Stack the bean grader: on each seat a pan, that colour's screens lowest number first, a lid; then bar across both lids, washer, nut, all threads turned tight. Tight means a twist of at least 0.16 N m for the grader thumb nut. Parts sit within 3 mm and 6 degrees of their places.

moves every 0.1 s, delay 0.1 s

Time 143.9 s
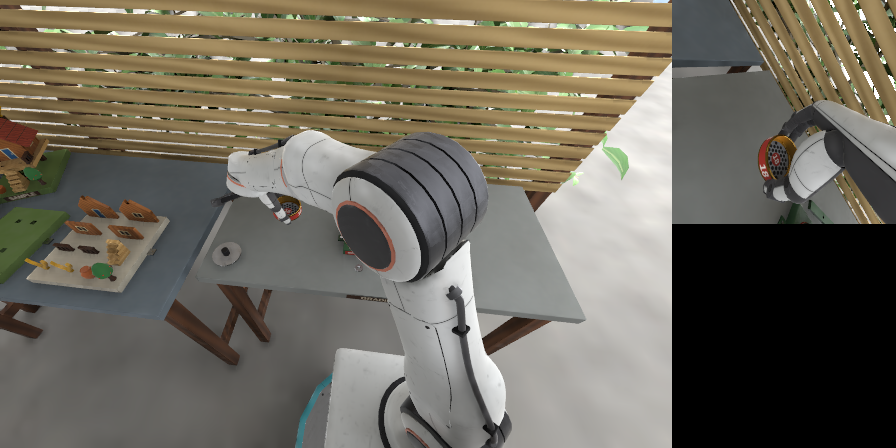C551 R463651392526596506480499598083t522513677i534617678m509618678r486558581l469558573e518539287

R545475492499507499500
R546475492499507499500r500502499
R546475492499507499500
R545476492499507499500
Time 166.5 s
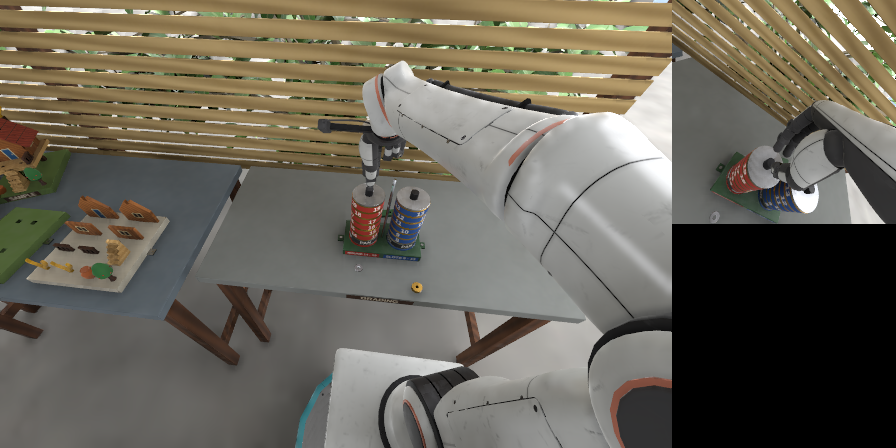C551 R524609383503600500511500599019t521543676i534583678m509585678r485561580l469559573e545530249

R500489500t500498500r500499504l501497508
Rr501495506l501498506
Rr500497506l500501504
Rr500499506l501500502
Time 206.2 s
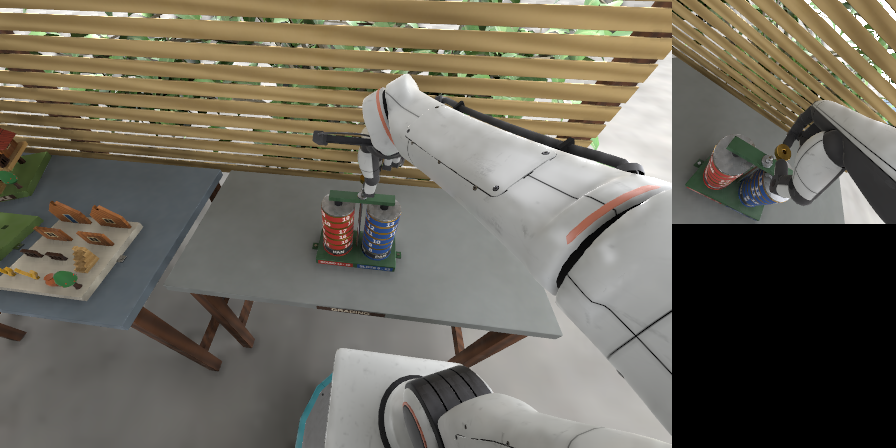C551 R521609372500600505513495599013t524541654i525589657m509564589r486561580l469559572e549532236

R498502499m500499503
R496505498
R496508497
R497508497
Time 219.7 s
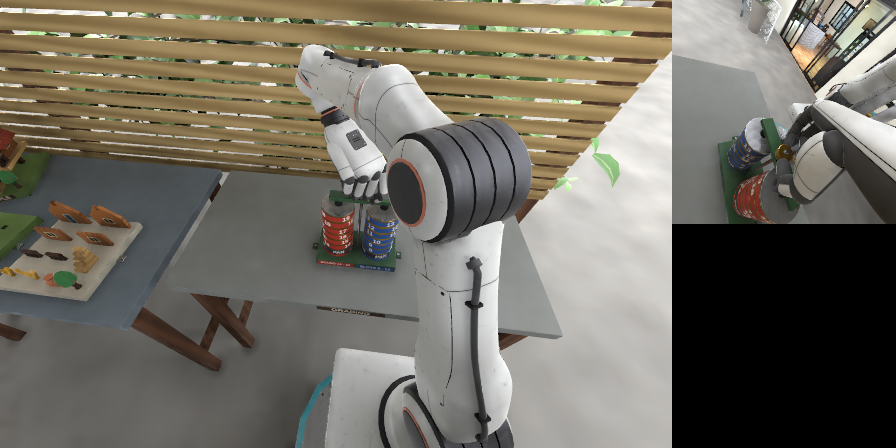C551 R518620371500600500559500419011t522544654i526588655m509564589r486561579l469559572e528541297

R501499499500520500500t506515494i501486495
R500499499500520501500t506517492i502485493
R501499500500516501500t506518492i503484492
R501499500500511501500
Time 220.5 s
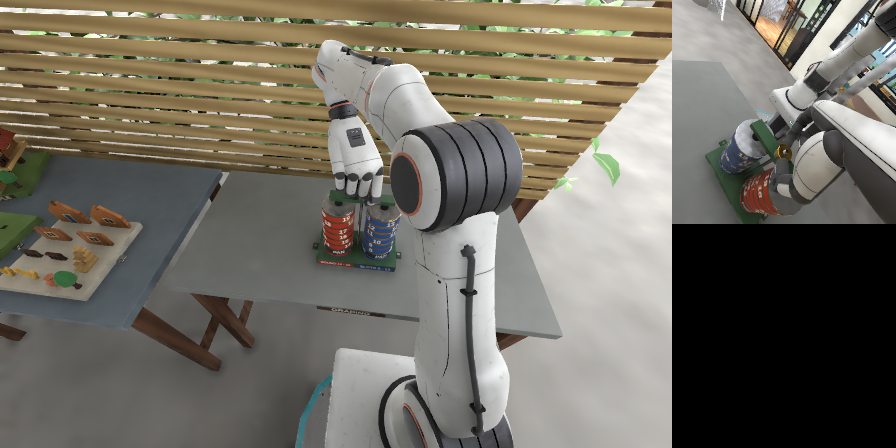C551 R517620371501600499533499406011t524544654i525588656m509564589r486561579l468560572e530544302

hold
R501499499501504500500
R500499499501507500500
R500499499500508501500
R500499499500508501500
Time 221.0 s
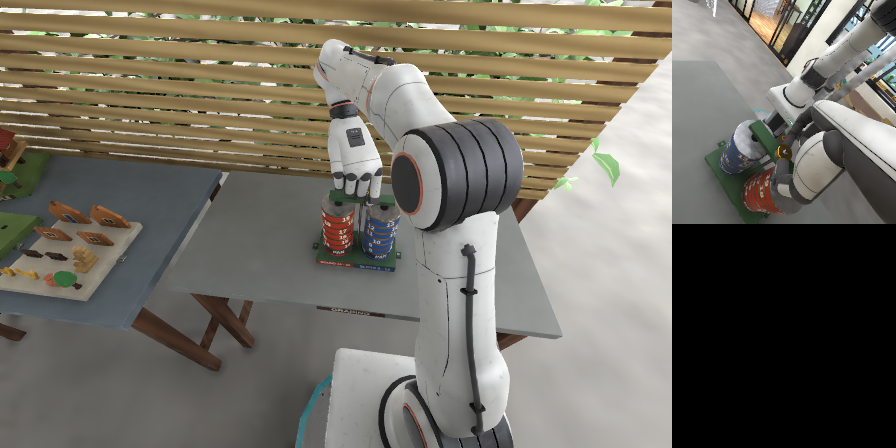C551 R517620371501600500528500404010t523544654i525588656m509564589r486561579l468560572e530544302

R501499499500506500500
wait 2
R501498499t505514494i502488495
Rt502505498i501496498
R500497499t500499500i499500500
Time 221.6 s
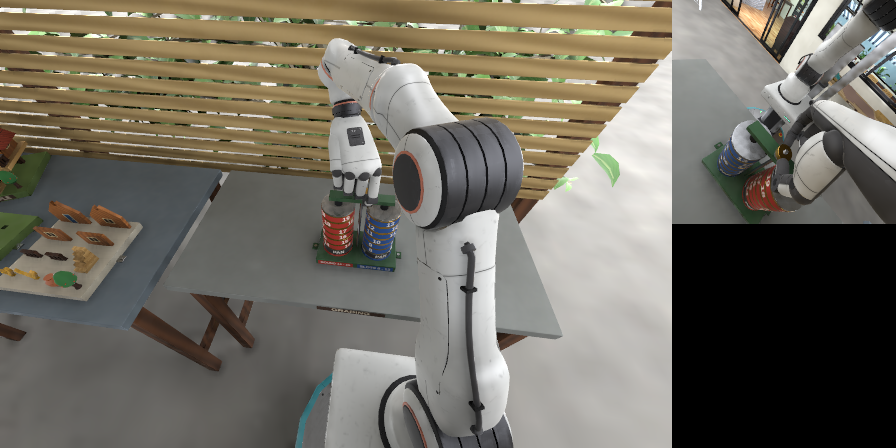C551 R517620371501600500522499402011t523544654i526588656m509564589r486561579l468560572e531544303

R500495499t500499500i500501500
R501490499t500498500i500501500
R501486499t500498499i500501499
R501486498501500501500t500495500i499506499m500499503r500499502l500499502
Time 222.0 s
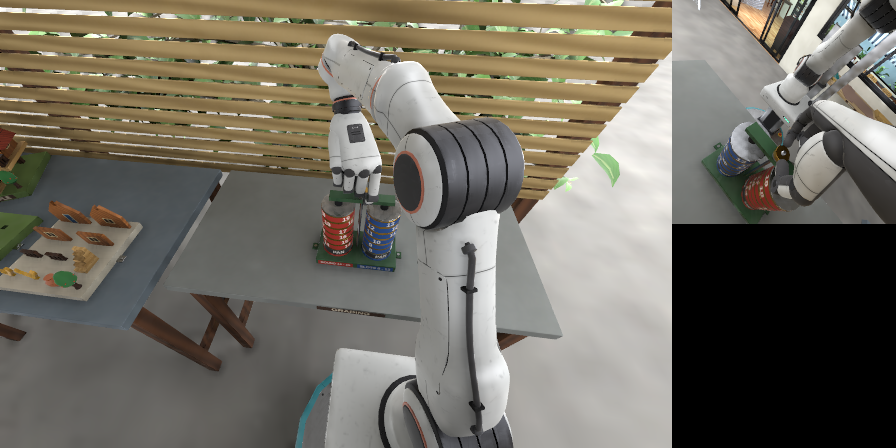C551 R517617371501600500521500402014t523542654i525590656m509564589r486561579l468560572e531544303

R501493498t500491500i498510500m500499508l501496504
Rt501493501m500497511r500497508l500499505
Rm500498510r500498505l501499506
Rm500500508r500498509l501499504
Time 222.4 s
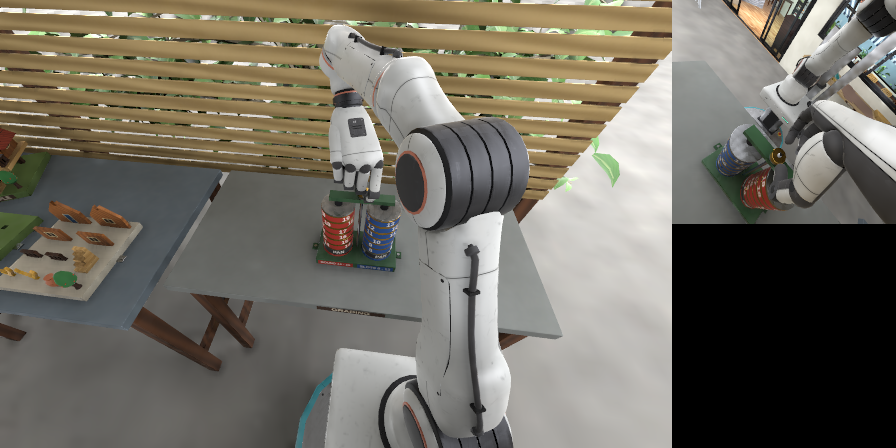C551 R517614371500600501521500402025t523533654i524600656m509561598r486559585l468558576e532543302

Rm500501505r500499507l501499503
Rm500501503r500499506l500500502
Rl500500502
R501499498m500500501l500500502
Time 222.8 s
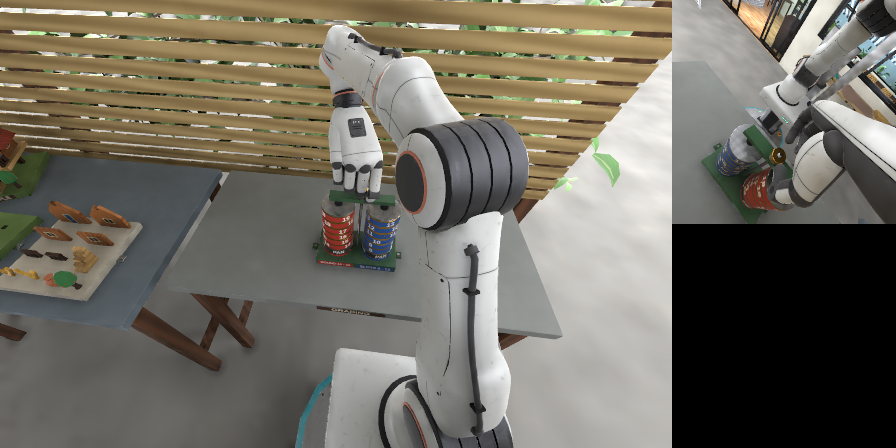C551 R517614371500600500521500402027t523533655i523600656m509562605r486557593l469557580e531544302

Rr500500501l501500502
Rl501500502
hold
Rl500499501
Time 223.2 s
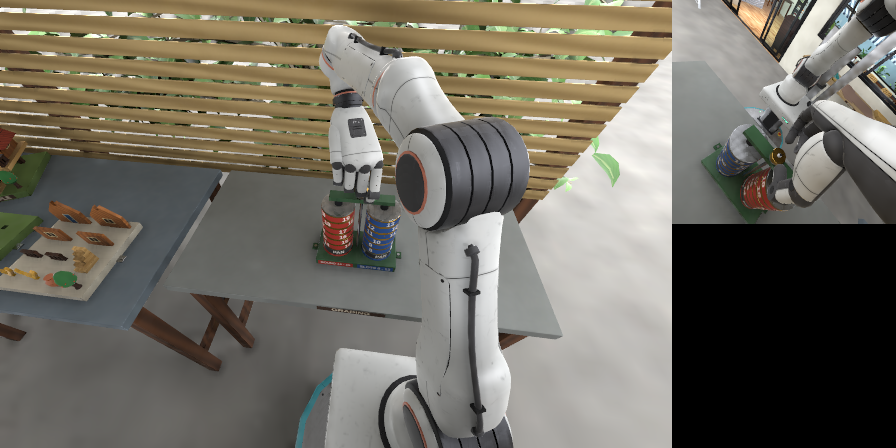C551 R517614371500600500521500402027t524533655i523600656m509562605r486557594l470557583e532543302

Rl500499501
hold
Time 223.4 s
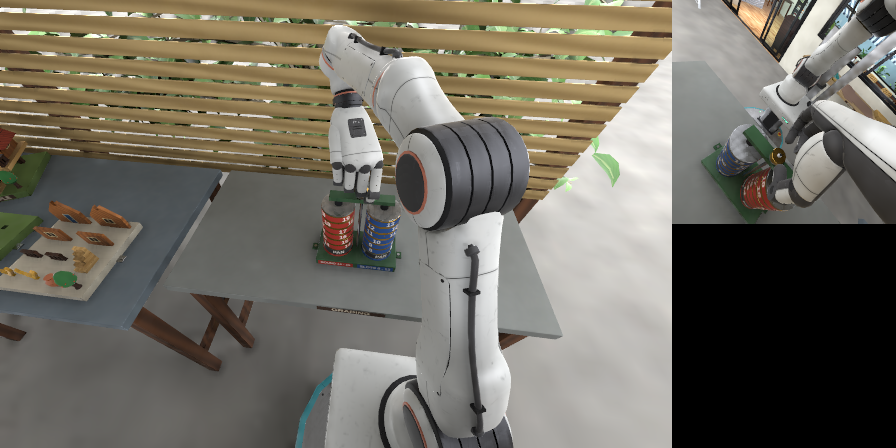C551 R517614371500600500521500402027t524533655i523600656m509562605r486557594l469556584e532543302

hold
Rl501500501
done
